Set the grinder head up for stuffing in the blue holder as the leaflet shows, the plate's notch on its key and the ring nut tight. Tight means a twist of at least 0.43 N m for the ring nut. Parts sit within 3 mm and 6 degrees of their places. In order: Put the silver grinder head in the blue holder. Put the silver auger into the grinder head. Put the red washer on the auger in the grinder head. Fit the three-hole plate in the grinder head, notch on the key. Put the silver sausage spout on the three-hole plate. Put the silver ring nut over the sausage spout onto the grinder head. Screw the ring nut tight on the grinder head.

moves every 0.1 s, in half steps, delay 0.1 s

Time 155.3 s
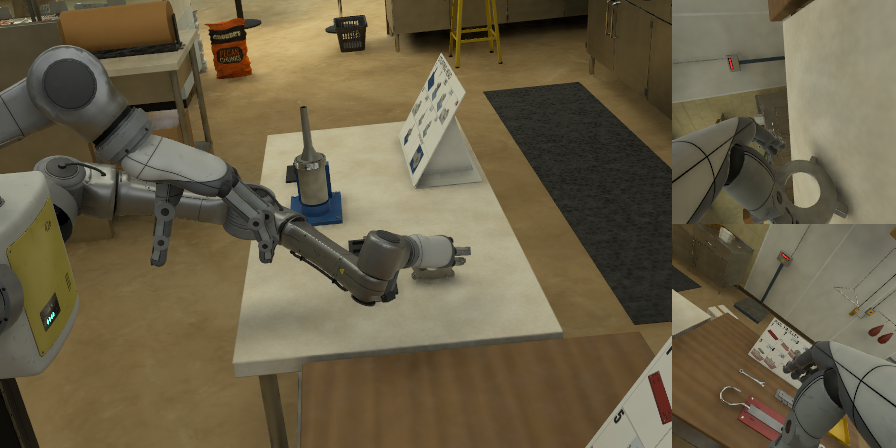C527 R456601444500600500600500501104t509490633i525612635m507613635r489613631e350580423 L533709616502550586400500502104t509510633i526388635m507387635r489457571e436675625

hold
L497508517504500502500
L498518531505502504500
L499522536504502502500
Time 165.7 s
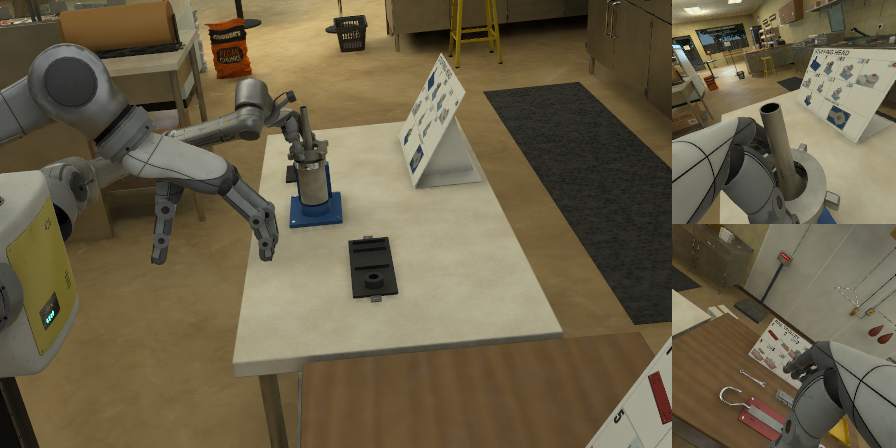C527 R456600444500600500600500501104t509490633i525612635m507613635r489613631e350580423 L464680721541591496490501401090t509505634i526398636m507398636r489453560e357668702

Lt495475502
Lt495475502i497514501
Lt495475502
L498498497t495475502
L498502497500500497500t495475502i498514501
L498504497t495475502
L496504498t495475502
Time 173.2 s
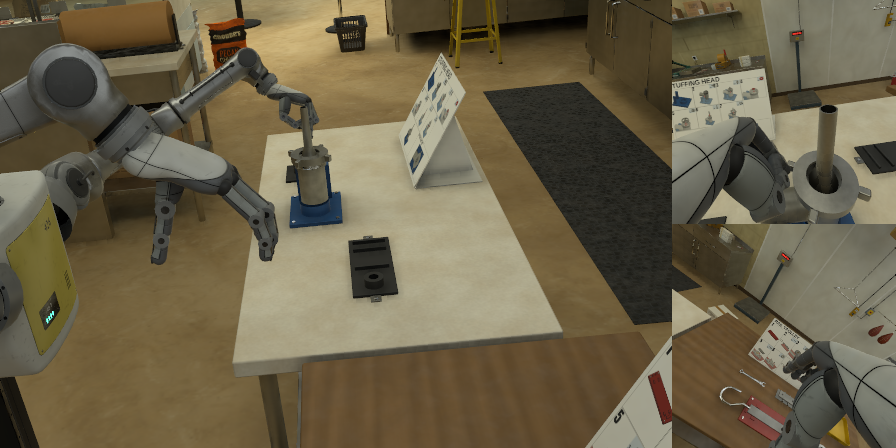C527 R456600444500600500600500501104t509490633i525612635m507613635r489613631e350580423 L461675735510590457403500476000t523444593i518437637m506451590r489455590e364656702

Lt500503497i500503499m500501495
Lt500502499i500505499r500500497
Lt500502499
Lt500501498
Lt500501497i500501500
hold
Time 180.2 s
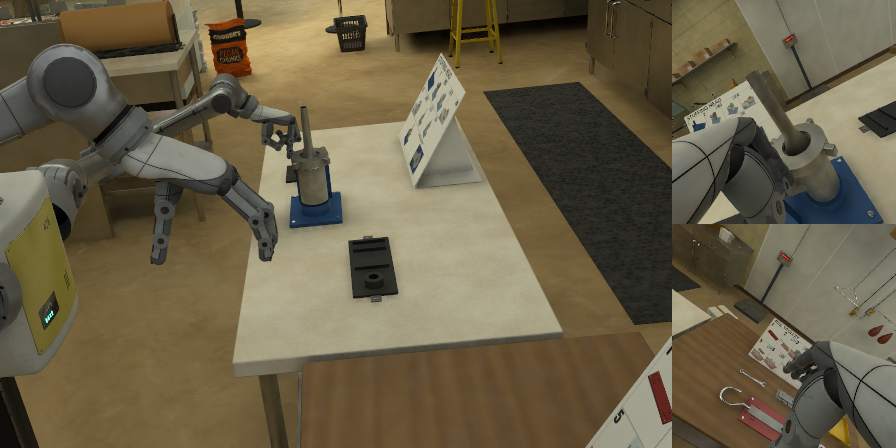C527 R456600444500600500600500501104t509490633i525612635m507613635r489613631e350579423 L452685728517598489403515481000t522453587i519450634m506453580r489457572e340668703

hold
Li499497501
L507498507495500504500
L527500527487502512500
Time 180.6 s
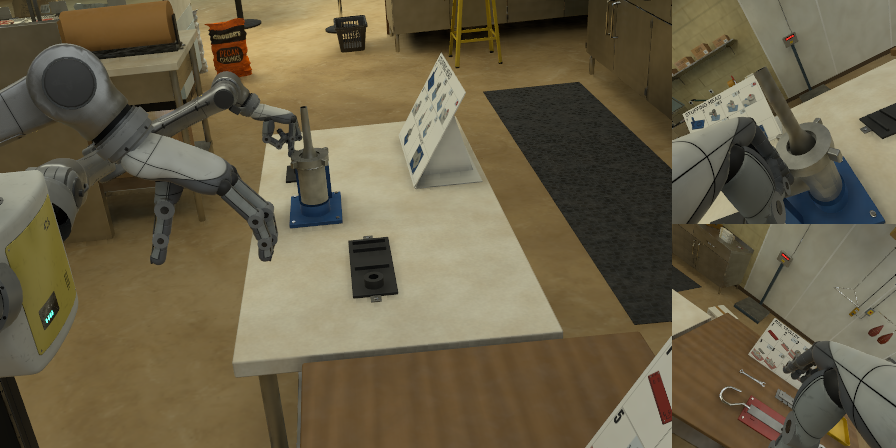C527 R456600444500600500600500501104t509490633i525612635m507613635r489613631e350579423 L452685729516598488403514481000t522453587i519448635m506453580r489457572e341667703

L544500537482504520500
L551498532485502523500i499497501
L552496521490502524500
L557496508498502528500
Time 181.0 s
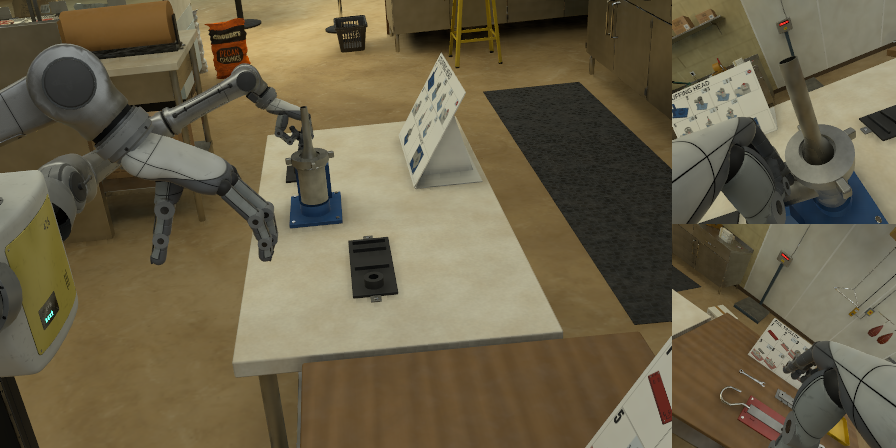C527 R456600444500600500600500501104t509490633i525612635m507613635r489613631e350579423 L460686735503597477402499482000t522453587i519449634m506453580r489457572e359659703

L561496493505504531500
L562496477512504531500
L559496462518504529500
L551496451525504524500
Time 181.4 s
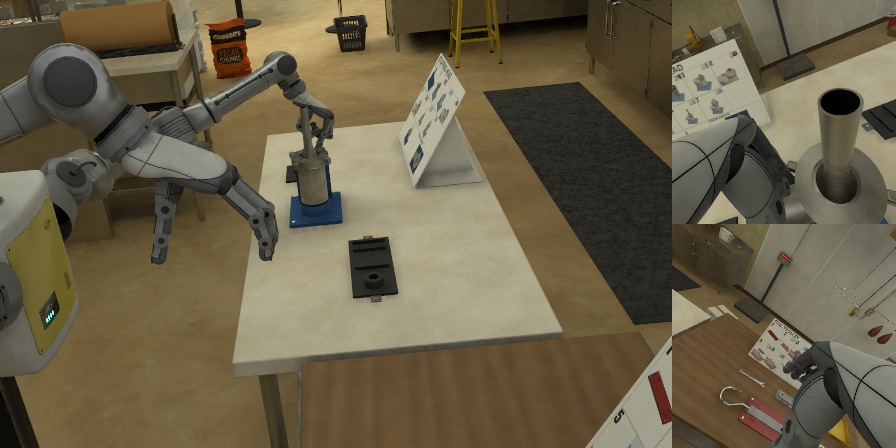C527 R456600444500600500600500501104t509490633i525612635m507613635r489613631e350579423 L471685735482596477404478484000t522452587i518448635m506453580r489457572e387652694

L539496442529506519500
L525498435534506513500
L509500431535506507500
L494500430533506498500i500501500e453524524
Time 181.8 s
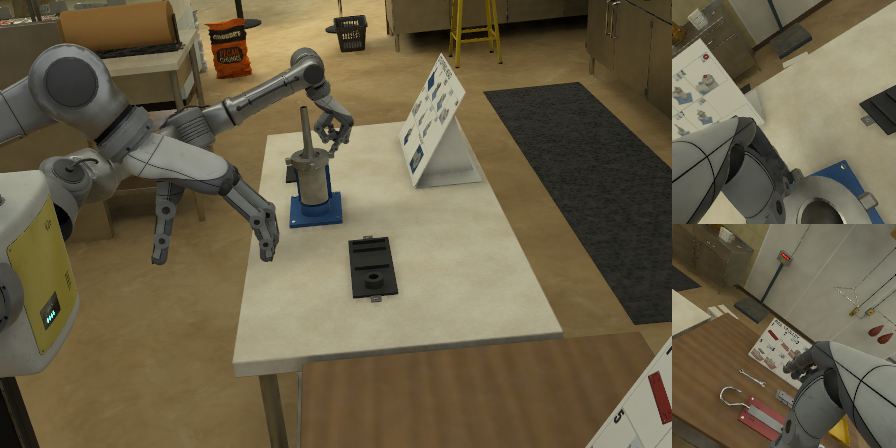C527 R456600444500600500600500501104t509490633i525612635m507613635r489613631e350579423 L480685725467594496407467482000t522452587i518446635m506453580r489457572e396652690

L481498432530506490500e439514532
L464498440525506484500i500502499
L452498448522506479500
L443498462516506474500
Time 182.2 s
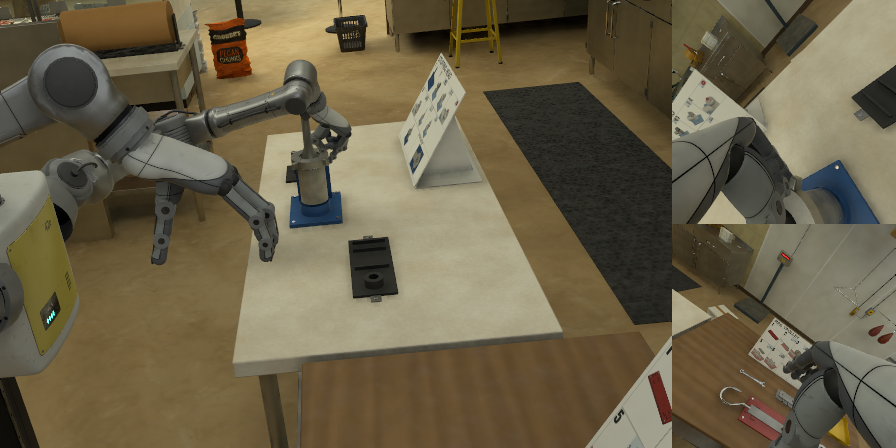C527 R456600444500600500600500501104t509490633i525612635m507613635r489613631e350580423 L477685712473594520405477479000t522452587i518446635m506453580r489457572e382655697

L437498474509504471500i500502499
L437500489503504473500i500503499
L440498499498504474500
L445498510491504474500i500504499e399478511
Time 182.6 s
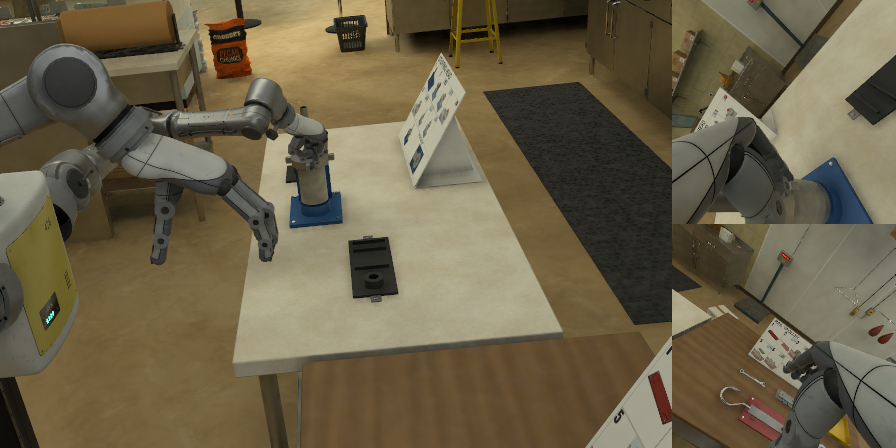C527 R456600444500600500600500501104t509490633i525612635m507613635r489613631e350580423 L466685706493595530402498481000t522452587i518446635m506453580r489457572e359652703

L445500520487504475500i501505499
L449500535482504476500i501506498
L452498550478502479500i500503499
L463498561472502486500
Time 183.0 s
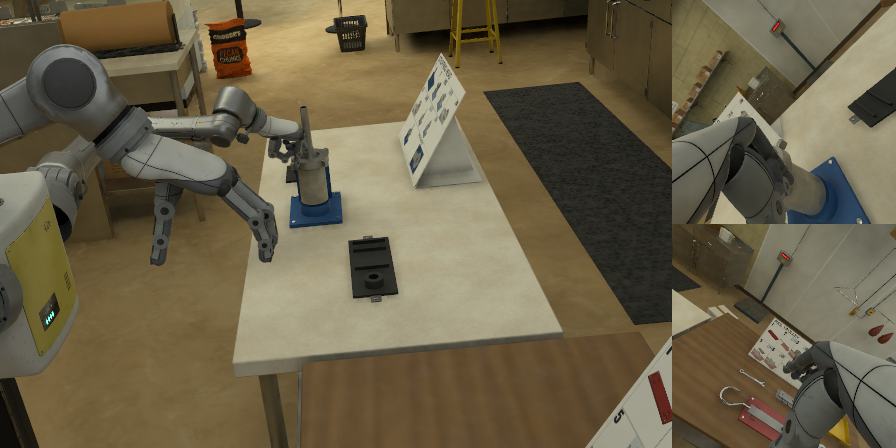C527 R456600444500600500600500501104t509490633i525612635m507613635r489613631e350580423 L456685709512597523403516484000t522453587i519450634m506453580r489457572e338655705

L477500566469502491500i500501500
L489500563469502495500i500499500
L499500553476502500500
L507498540481502504500
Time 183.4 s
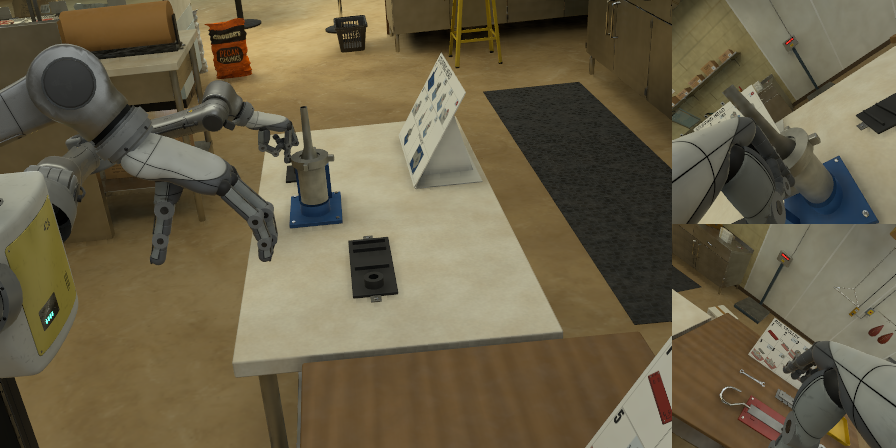C527 R456600444500600500600500501104t509490633i525612635m507613635r489613631e350580423 L450686722520598501404520482000t522453587i519452633m506453580r489457572e331662703

L508496529486500505500i500499501
L501488509497500502500
L487470482510498497500
L481460467515492494500i499497501
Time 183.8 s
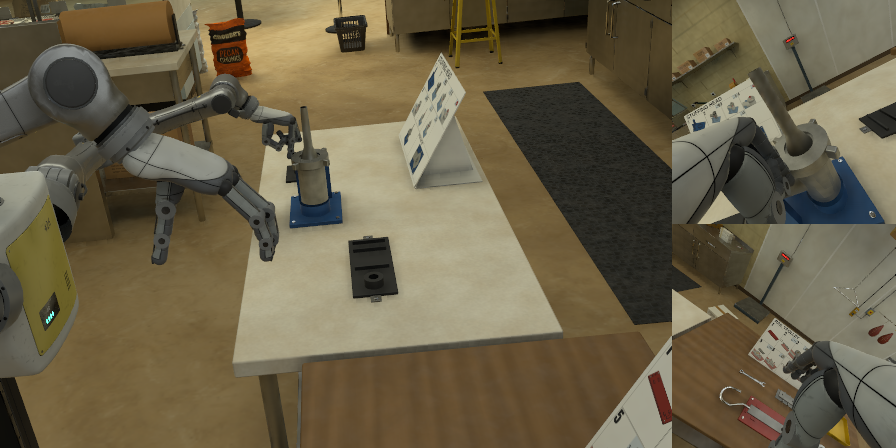C527 R457600444500600500600500501104t509490633i525612635m507613635r489613631e350580423 L452685728518598490403516481000t522453587i519451634m506453580r489457572e336660704

L482462469510484493500i499498501
L488474479501476494500
L495488489494470495500e492502499
L501496494489466495500
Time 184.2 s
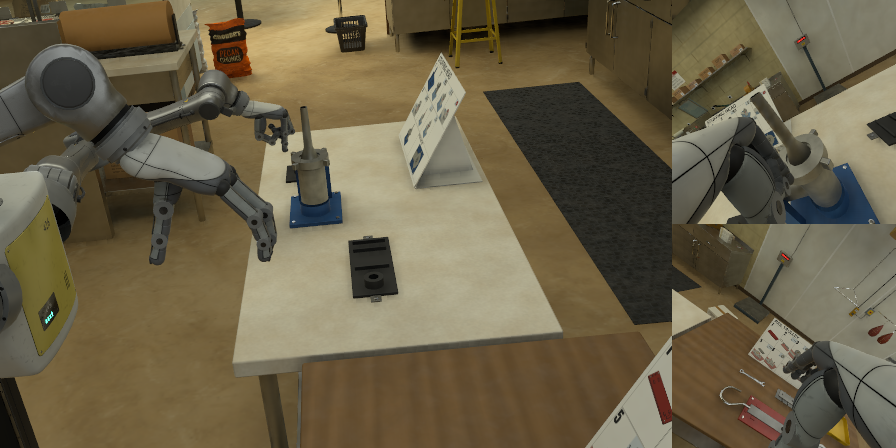C527 R456600444500600500600500501104t509490633i525612635m507613635r489613631e350580423 L449678722523597499407521472000t522453587i519449634m506453580r489457572e330661704

L499498496489464495500
L496496495489464495500
L496496495490466493500
L499496496490464493500
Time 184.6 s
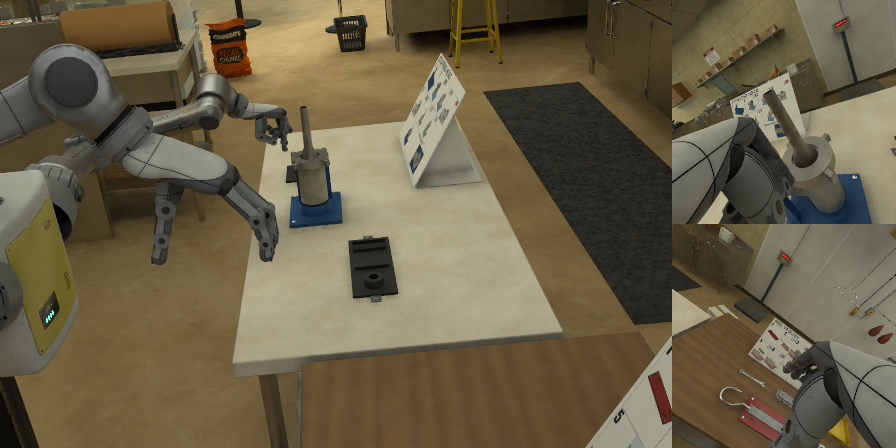C527 R456600444500600500600500501104t509490633i525612635m507613635r489613631e350579423 L449678722526596498418521447000t522453587i519450634m506453580r489457572e330662703

L499498496489464495500
L499498496489464495500
L499498496488464494500
L499496496488464494500
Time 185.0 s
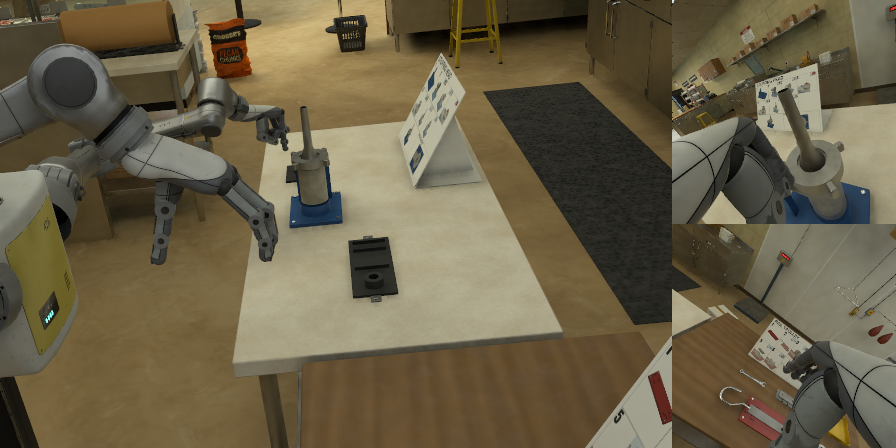C527 R456600444500600500600500501104t509490633i525612635m507613635r489613631e350579423 L450678721531595498436519426000t522453587i519450634m506453580r489457572e333665703

L498496494489466495500
L498496494491466494500e521494502
L498498494489464495500
L499496496489464495500
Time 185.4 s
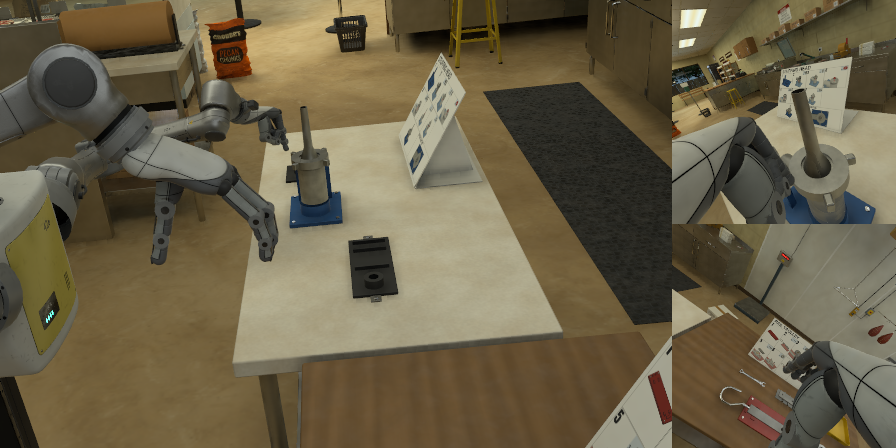C527 R456600444500600500600500501104t509490633i525612635m507613635r489613631e350579423 L450677720537593499459515410000t522453587i519450634m506453580r489457572e336665703

L499496496489464495500
L499496496488464494500
L496498495488464494500e530492500
L496498495489466495500
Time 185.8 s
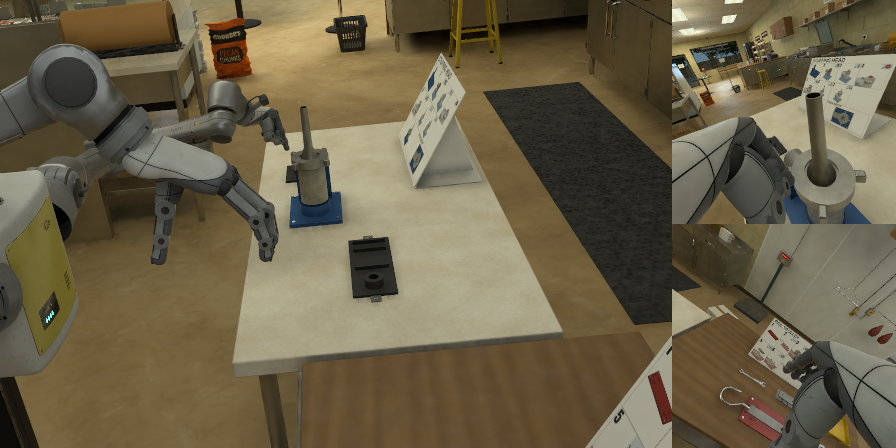C527 R456600444500600500600500501104t509490633i525612635m507613635r489613631e350579423 L450677720541591501485508401000t522453587i519450634m506453580r489457572e342665703

L499496496490468497500
L499496496493476497500
L498498497496488498500
hold
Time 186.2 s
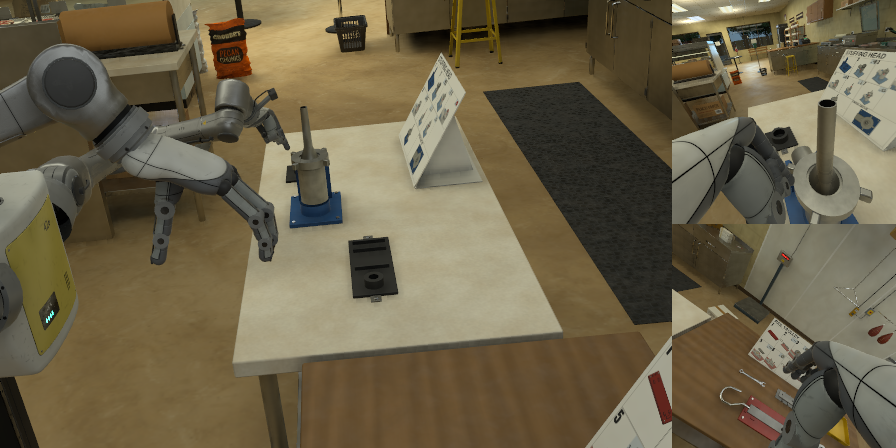C527 R456600444500600500600500501104t509490633i525612635m507613635r489613631e350579423 L451677719543590505508501400000t522453587i519450634m506453580r489457572e348664703

hold
hold
hold
L499498498
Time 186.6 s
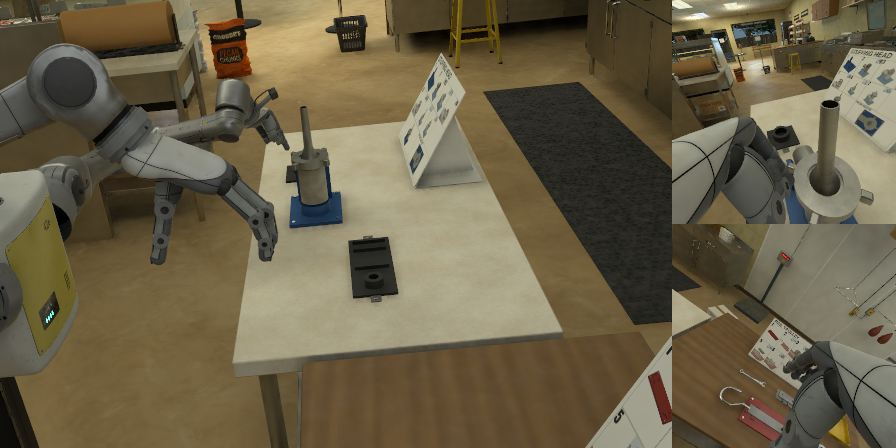C527 R456600444500600500600500501104t509490633i525612635m507613635r489613631e350579423 L450677719543590504509500400000t522453587i519450634m506453580r489457572e348664703

L500500500
hold
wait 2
Lt500500501i500496501
Lt498501516i498483504m500499509
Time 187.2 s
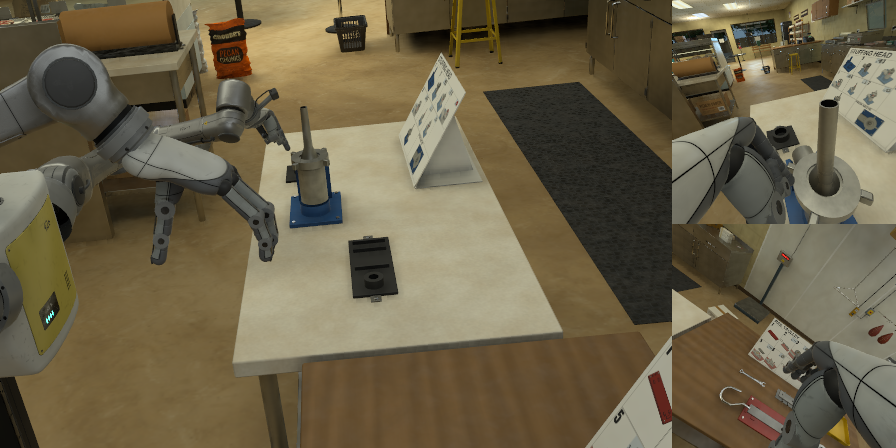C527 R456600444500600500600500501104t509490633i525612635m507613635r489613631e350579423 L451677719543590504509500400000t522453587i519450634m506453580r489457572e348664703

Lt494516539i501461505m499487534
Lt488545546i505447502m499465550
Lt489551531i505457499m500441543
Lt492541509i505477497m501447521
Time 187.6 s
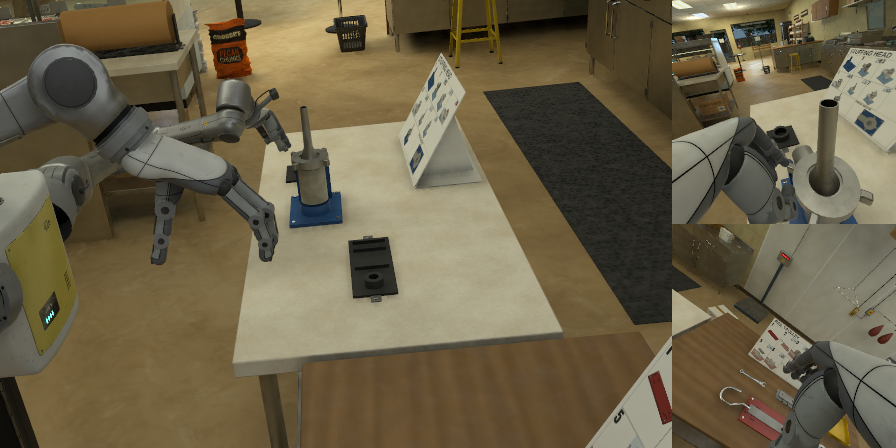C527 R456600444500600500600500501104t509490633i525612635m507613635r489613631e350579423 L451677719543590504509500400042t514479633i521408639m505433624r489457572e348664703

Lt497520498i504487497m501471504
Lt499509498m501487500
hold
L506498498i500496499
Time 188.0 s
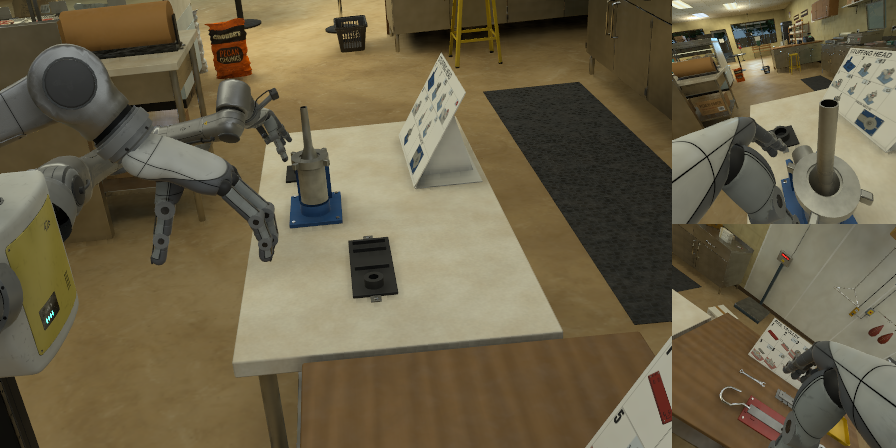C527 R456600444500600500600500501104t509490633i525612635m507613635r489613631e350579423 L451677719543590504509500400103t509509633i526390636m507389635r489457572e348664703

L523498501
L543500501
L560504504
L560512504e556498492
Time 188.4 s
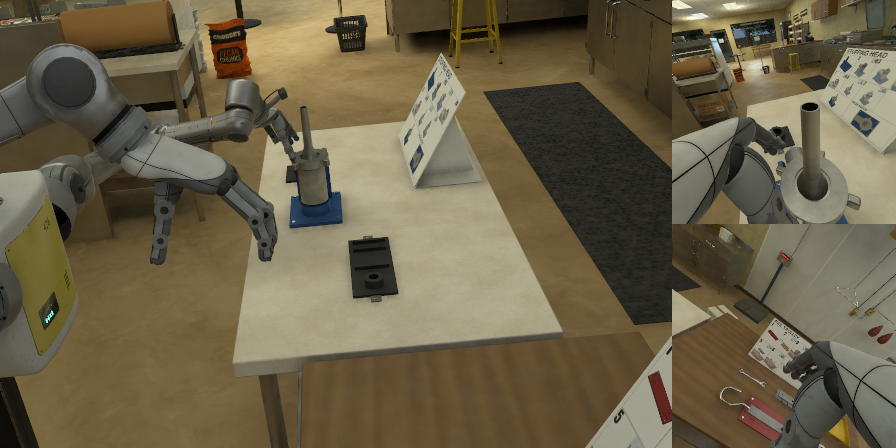C527 R456600444500600500600500501104t509490633i525612635m507613635r489613631e350579423 L457678720543590504509500400104t509510633i525388635m507387636r489457572e353663703

L538524502e534510493
L514532499e514516495
L500530500e500516497
L496522498
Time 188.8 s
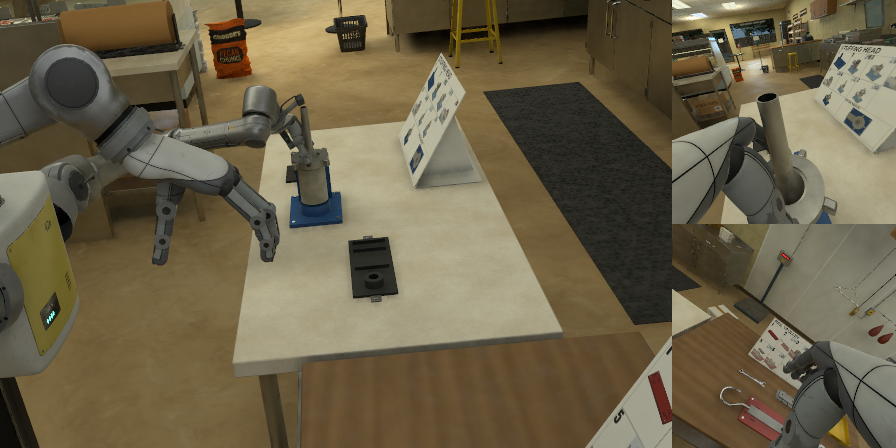C527 R456600444500600500600500501104t509490633i525612635m507613635r489613631e350580423 L465683721543590504509500400104t509510633i525388635m507387636r489457572e360664702

hold
L499500498
hold
hold
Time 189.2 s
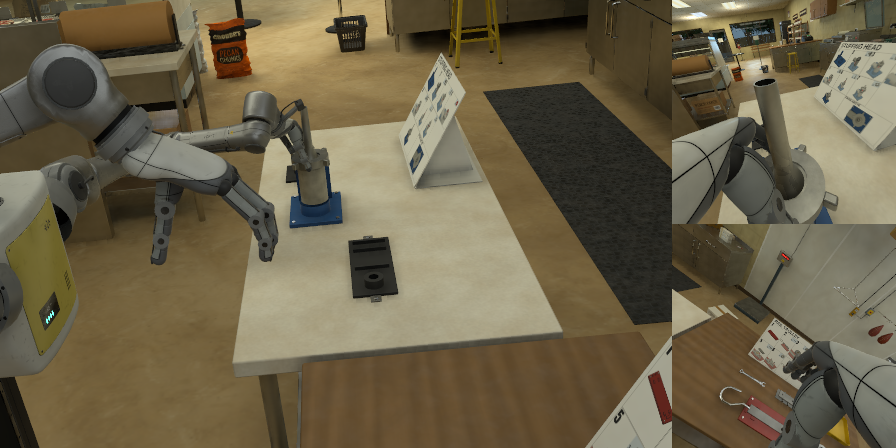C527 R456600444500600500600500501104t509490633i525612635m507613635r489613631e350579423 L465686721543590504509500400104t509510633i525388635m507387636r489457572e360666702

hold
hold
hold
L497496500
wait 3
Lt501494501i500504501m500503500
Lt501492501i500506501m500505500
hold
Lt500501500i500504500m500504500
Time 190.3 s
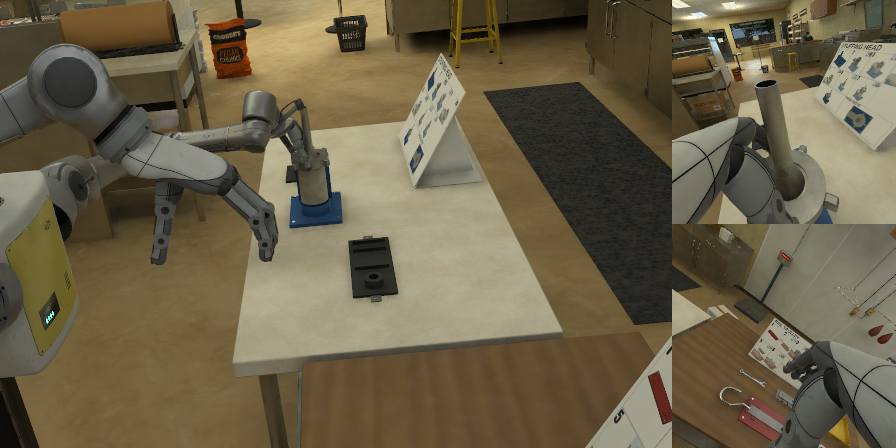C527 R456600444500600500600500501104t509490633i525612635m507613635r489613631e350579423 L465685721543590504509500400099t509506634i525392636m507390636r489457572e360666702

Lt500501500i500503499m500504499
L497498500i500503499m500504499
Li500498500m500505500
Lm500506500
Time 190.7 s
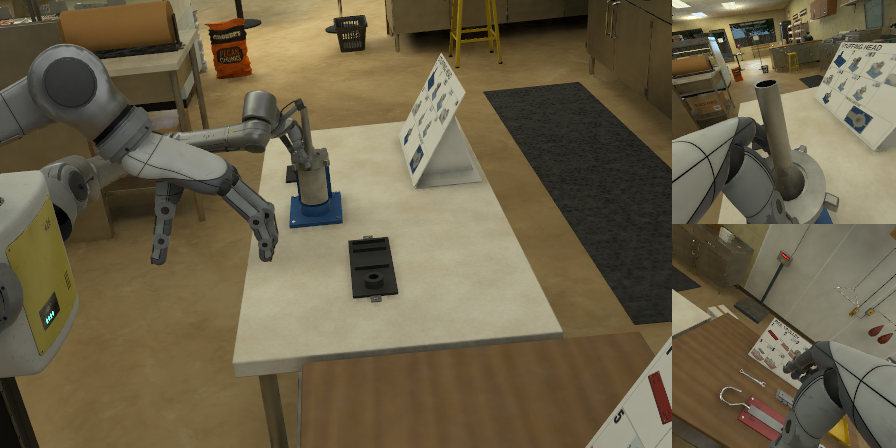C527 R456600444500600500600500501104t509490633i525612635m507613635r489613631e350579423 L465685721543590504509500400095t509506634i525396635m507395635r489457572e360666702

Lt500499500i500501500m500501500
Lt500488502i500509501m500505500r500499499
Lt501475502i500514501m500511500r500500497
Lt501466501i499517501m500517499r500500497
Lt501467501r500500497
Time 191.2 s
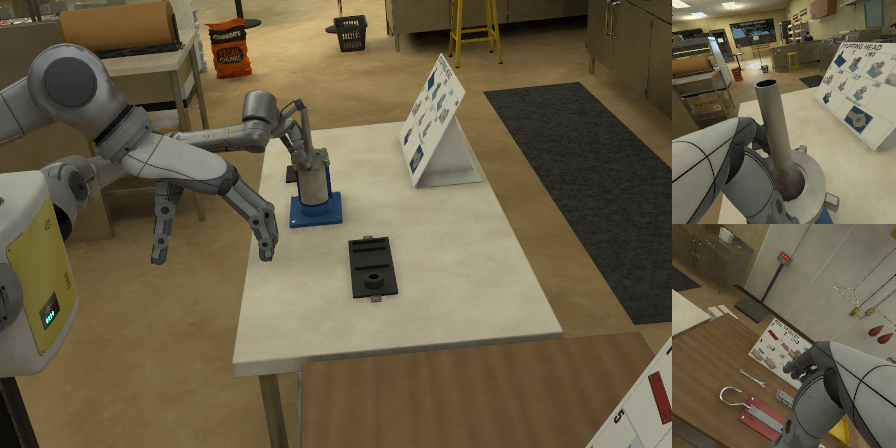C527 R456600444500600500600500501104t509490633i525612635m507613635r489613631e350579423 L465685721543590504509500400091t510504634i526397636m507397635r489456570e360666702

Lt501468500i499517500m500517499r500500497
Lt501468500r500500497
Lt501468500i499516501r500500497
Lt501468500r500499497
Lt501468500i498516501r500499497
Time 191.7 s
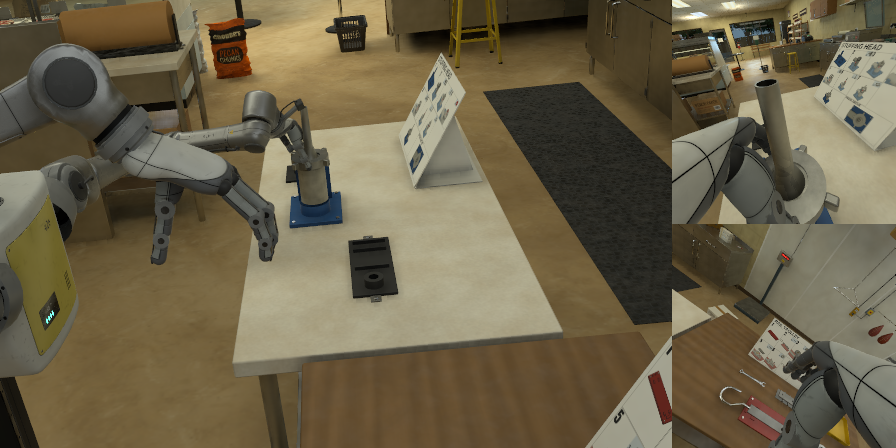C527 R456600444500600500600500501104t509490633i525612635m507613635r489613631e350579423 L465686721543590504509500400089t510503634i526398635m507398635r489457565e360666702

L499496498500510500500t501468501r500499497
L498496501500524500500t501468501r500499497
L498496501499532498500t501468501
L498498501499532498500t501468500r500499499
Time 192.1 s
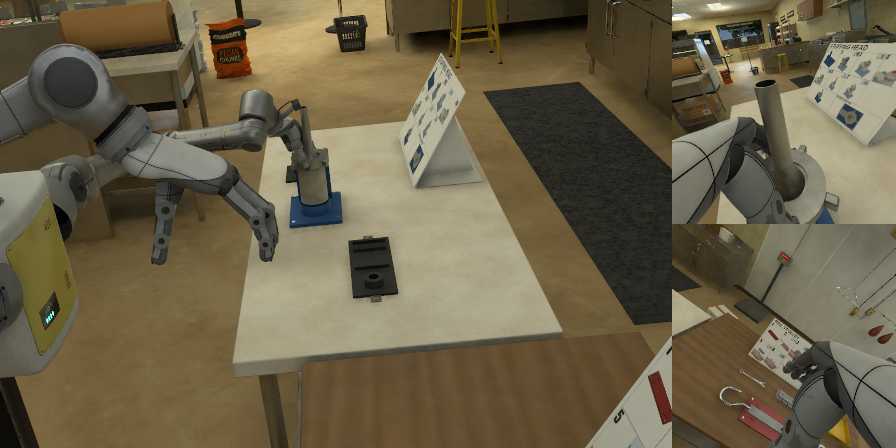C527 R456600444500600500600500501104t509490633i525612635m507613635r489613631e350579423 L465686721543590499498500400089t510503634i526398635m507398635r489455561e357665702

L498498501502532499500t501468500r500498499
L498498501502534499500t500468500
L498498501500534500500t500468500
L498496501499532498500t500468501e478490504
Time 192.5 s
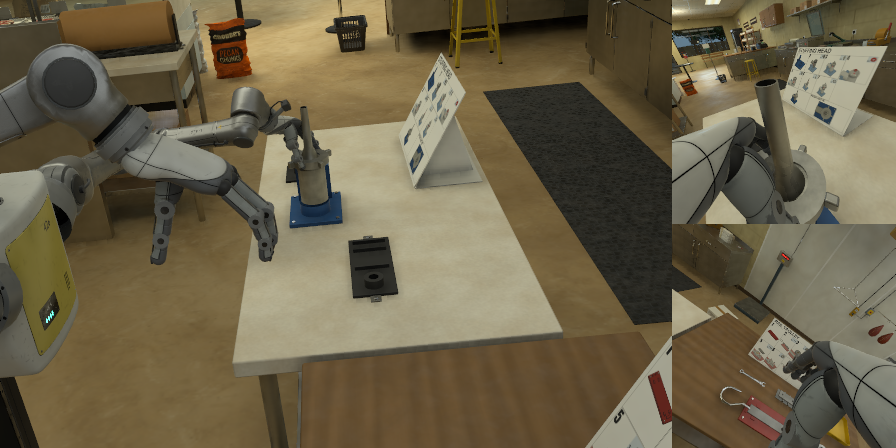C527 R456600444500600500600500501104t509490633i525612635m507613635r489613631e350579423 L465686721542590489474501404089t510503634i526398635m507398635r489453560e350664703

L498498501499532498500t500468501
L498498501500534500500t500468500
L498498501500534500500t500468500
L500498500500532500500t500468500
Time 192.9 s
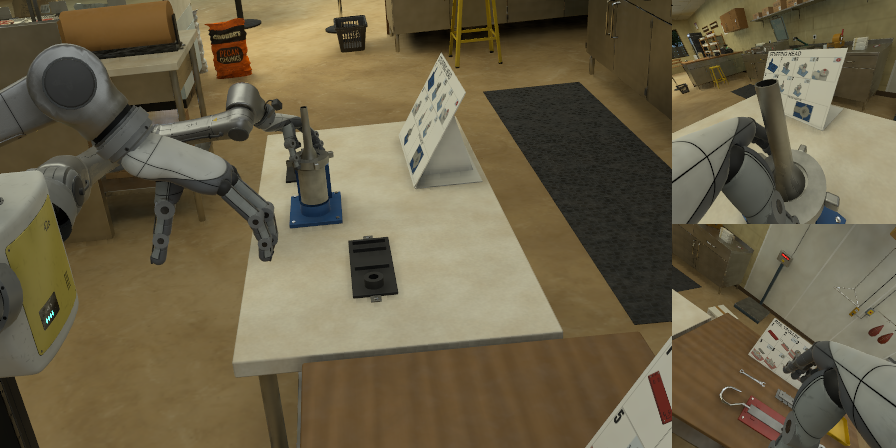C527 R456600444500600500600500501104t509490633i525612635m507613635r489613631e350579423 L465686721538590479451500413089t510503634i526398635m507398635r489453560e346662704

L500498500499532498500t500468500
L500498500499534498500t500468500
L500498500500534500500t500468500
L500498500500534500500t500468500i499517501
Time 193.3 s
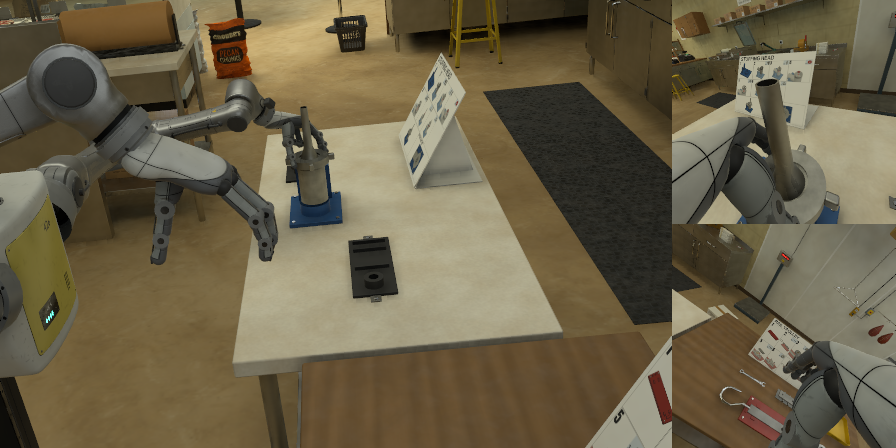C527 R456600444500600500600500501104t509490633i525612635m507613635r489613631e350579423 L465686721532590470432500427089t510503634i525398635m506398635r489453560e345662704

L500498500500534500500t500468500
L499498498500534500500t499468500
L500498497500530500500t499468500
L500498497500522500500t499468500
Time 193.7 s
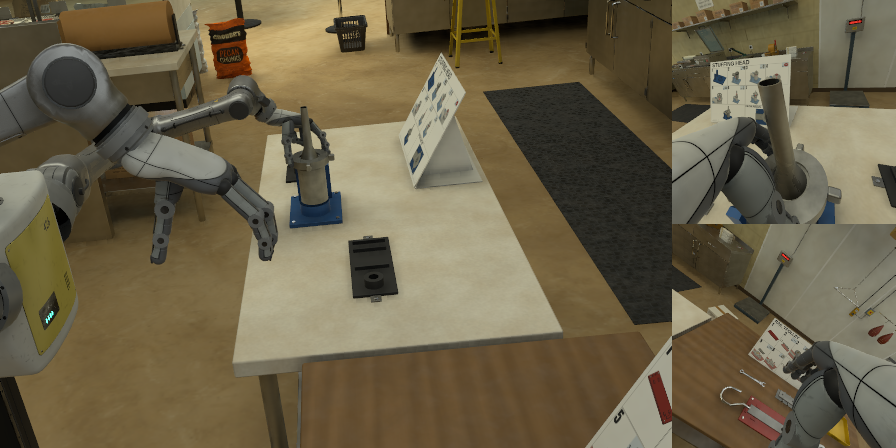C527 R456600444500600500600500501104t509490633i525612635m507613635r489613631e350579423 L465686722525590465418500443089t510503634i524397635m505398635r489453560e346660704

L499498496500518500500t499468500
L498496497500498500500t498468500
Lt498468500
Lt498468500m503515499
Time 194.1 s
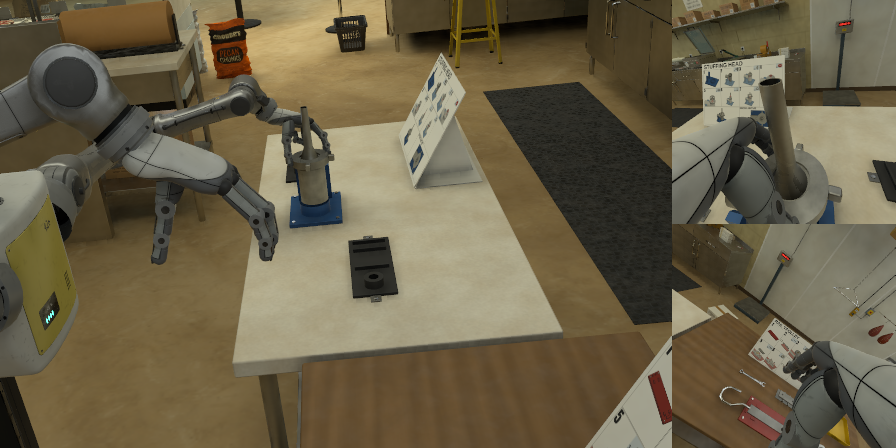C527 R456600444500600500600500501104t509490633i525612635m507613635r489613631e350579423 L465686722524590464417500445089t510503634i525398635m506398635r489453560e347660704

Lt498468500
Lt497468500
L499496496500504500500t497468500
L499496496500508500500t497468500
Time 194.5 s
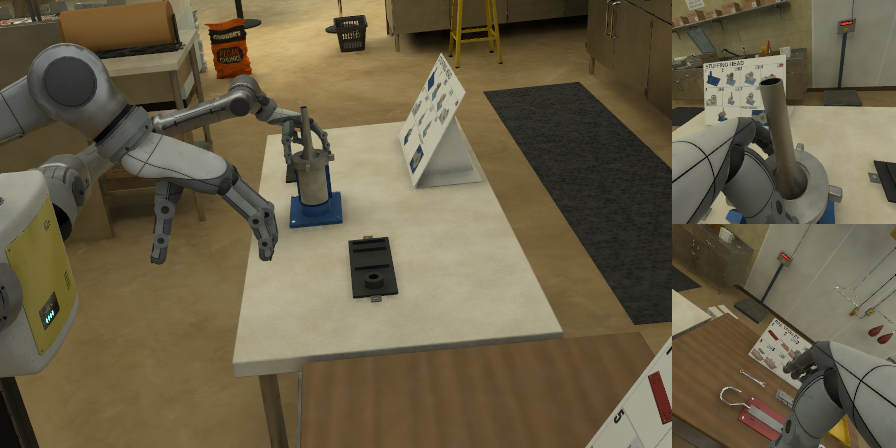C527 R456600444500600500600500501104t509490633i525612635m507613635r489613631e350579423 L465686722524590464416500445089t510503634i525398635m506398635r489453560e347660704

L501496494500514500500t497468500
L502496496499516498500t497468500
L500496497499518498500t497468500
L499496496500520500500t497467500
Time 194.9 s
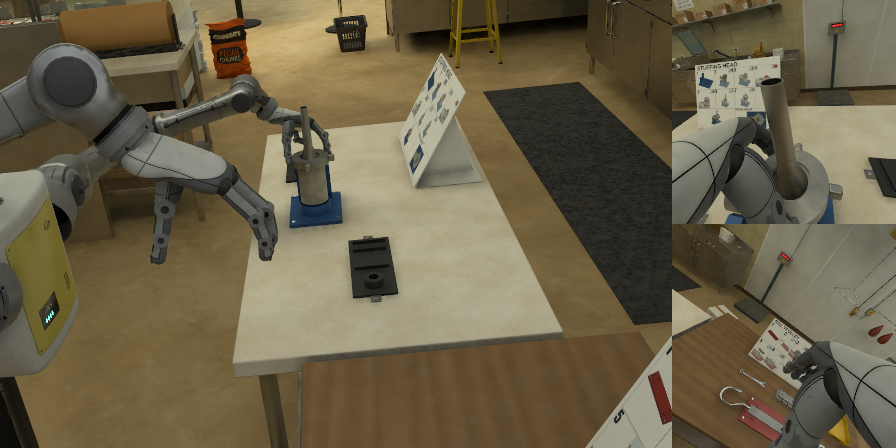C527 R456600444500600500600500501104t509490633i525612635m507613635r489613631e350579423 L465686722522590462413500451089t510504634i524398635m506399635r489453560e348660704

L501496494500518500500t497468500m502514500
L503496493500512500500t496468500m502513500
Lt496468500
Lt496468500
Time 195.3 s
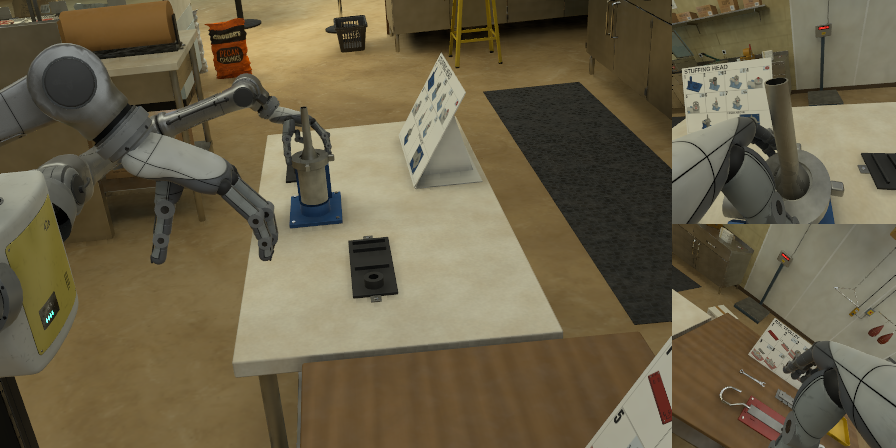C527 R456600444500600500600500501104t509490633i525612635m507613635r489613631e350579423 L465686722519590461410500457089t510504634i524398635m506399635r489453560e350660704

L498498494500506500500t496467500
Lt496467500i501517501
Lt496467500
Lt495467500
L501498494500508500500t495467500
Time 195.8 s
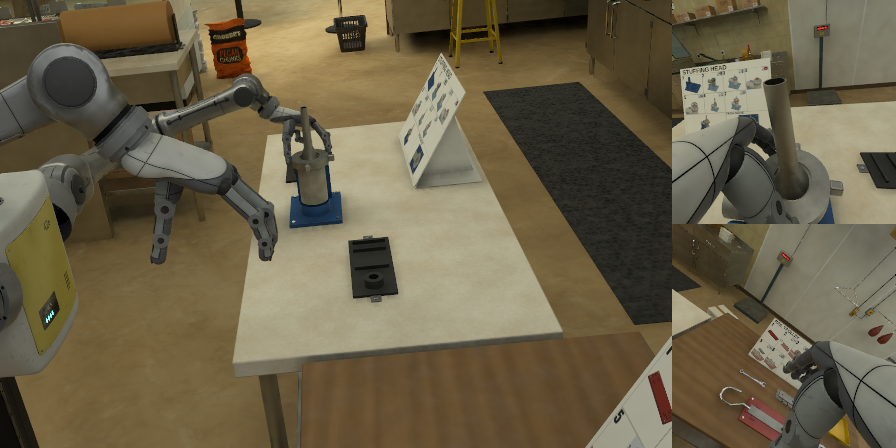C527 R456600444500600500600500501104t509490633i525612635m507613635r489613631e350579423 L465686722519590461409501458089t510504634i524398635m507399635r489453560e351660704

L501498494500514500500t495467500
L501498494500516500500t495467500
L501496494500516500500t495467500
L500496497500516500500t495467500
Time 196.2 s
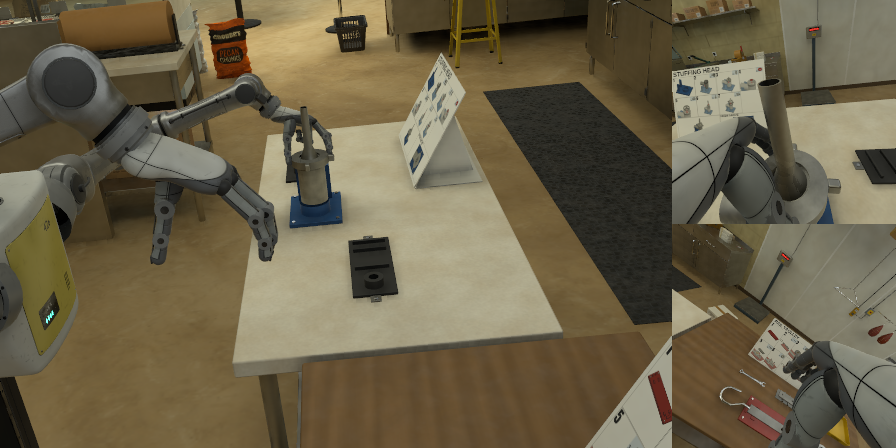C527 R456600444500600500600500501104t509490633i525612635m507613635r489613631e350579423 L465686722516590460407501464089t510504634i526398635m507399635r489453560e352661704

L499498498500514500500t495467500m501515499
L497498500500510500500t495467500
Lt495467500i500516501
L500498500t495467500
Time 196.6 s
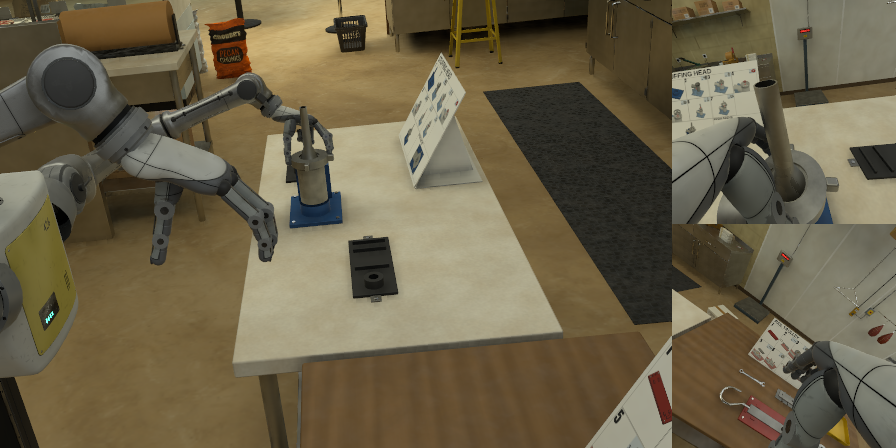C527 R456600444500600500600500501104t509490633i525612635m507613635r489613631e350579423 L465686722514590459405501469089t510504634i525399636m507399635r489453560e354661703

Lt495467500
Lt495467500
Lt495473501i500512501m501511500
Lt498490501i500505500m500504500
L498500501t500501500i500499500m500499500
hold
Li500499500m500499500
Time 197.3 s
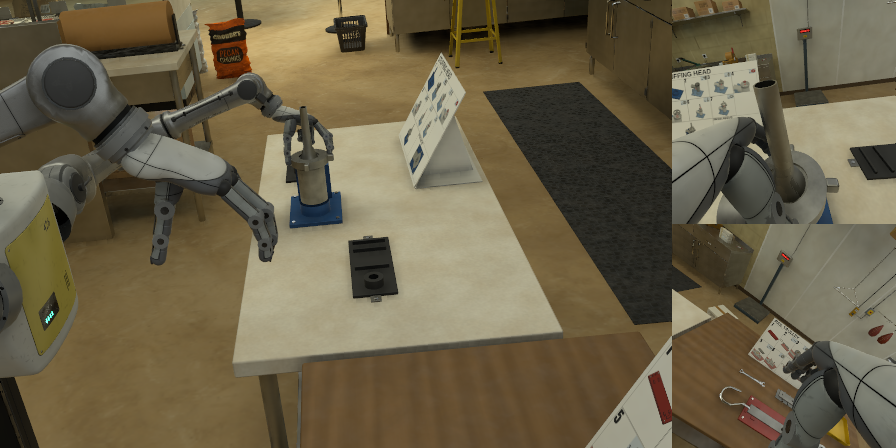C527 R456600444500600500600500501104t509490633i525612635m507613635r489613631e350579423 L466686722514590459405501469092t509506633i525399635m506398635r489453560e354661703

Lt500499500i501499500m500499500
L496496501t500501500i501497500m500497500
L496480501t500503500i501494501m500492500r500501503
L495458506i501491499m500491500r500501505
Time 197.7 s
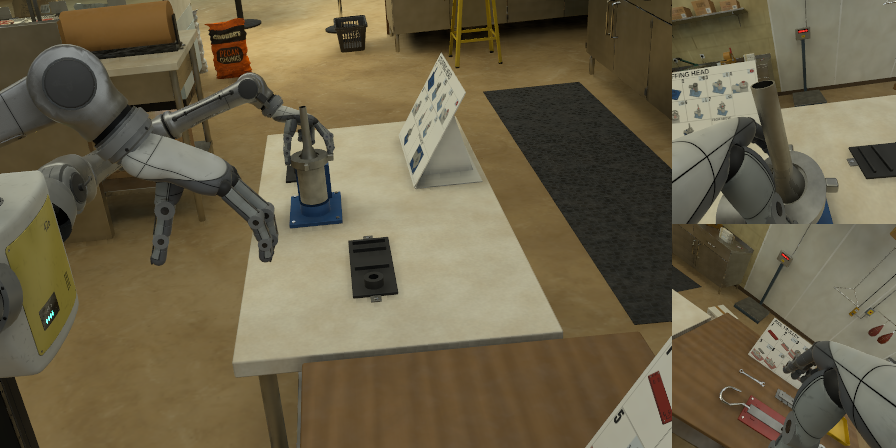C527 R456600444500600500600500501104t509490633i525612635m507613635r489613631e350579423 L466685722514590459405501470095t509508633i525396635m506397635r489453560e355661703

L485454533r500501506
L473460564498502501500r500501506
L463456579r500501505
L459446577t500499500r500502504
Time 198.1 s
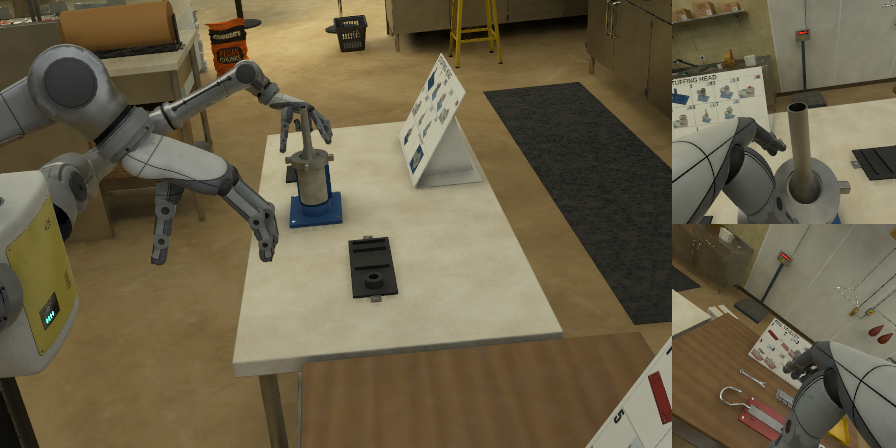C527 R456600444500600500600500501104t509490633i525612635m507613635r489613631e350580423 L463678729513590458404500471104t509511633i525392636m506388635r489454566e357656703

L458434565r500502503
L460428551503500500500
L467438533
L476456522
